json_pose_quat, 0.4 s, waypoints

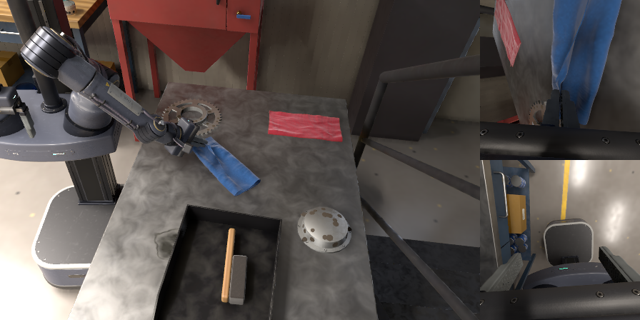R 373 58 245, 0 0 -100, 0 -100 0, 110. L 190 533 44, -45 63 -64, 37 -52 -77, 2. Camera 1137 570 903, -71 7 -70, 5 100 4
{"right": {"position": [0.373, 0.058, 0.245], "rotation": [0.001, 1.000, 0.000, -0.001], "gripper": 0.110}, "left": {"position": [0.190, 0.533, 0.044], "rotation": [0.406, -0.861, -0.276, 0.131], "gripper": 0.002}}

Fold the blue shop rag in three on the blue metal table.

{"right": {"position": [0.372, 0.058, 0.245]}, "left": {"position": [0.194, 0.522, 0.038], "rotation": [0.351, -0.885, -0.286, 0.112], "gripper": 0.000}}
